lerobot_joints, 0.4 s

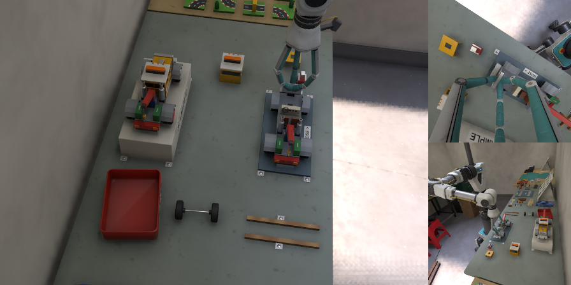R joints 102 65 -115 90 -86 74 98, 521 -377 79, 0 0 -100, -27 96 0, 4, tips 0 -13 199, 3 4 199, -5 4 197. Torso joints 361. Camera 372 553 1016, 22 -58 -79, -92 -39 3
{"j1.pos": 101.7, "j2.pos": 65.1, "j3.pos": -114.9, "j4.pos": 90.1, "j5.pos": -86.2, "j6.pos": 74.2, "j7.pos": 98.3, "grip.pos": 2, "thumb_x.pos": 0.0, "thumb_y.pos": -13.3, "thumb_z.pos": 199.1, "index_x.pos": 2.8, "index_y.pos": 3.7, "index_z.pos": 198.9, "middle_x.pos": -5.2, "middle_y.pos": 4.1, "middle_z.pos": 197.5, "t1.pos": 361.4}

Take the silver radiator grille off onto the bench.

{"j1.pos": 99.0, "j2.pos": 58.0, "j3.pos": -113.6, "j4.pos": 71.6, "j5.pos": -83.1, "j6.pos": 76.8, "j7.pos": 84.4, "grip.pos": 0, "thumb_x.pos": 0.0, "thumb_y.pos": -2.6, "thumb_z.pos": 195.3, "index_x.pos": -1.7, "index_y.pos": -7.8, "index_z.pos": 195.0, "middle_x.pos": 1.9, "middle_y.pos": -1.0, "middle_z.pos": 194.5, "t1.pos": 361.4}
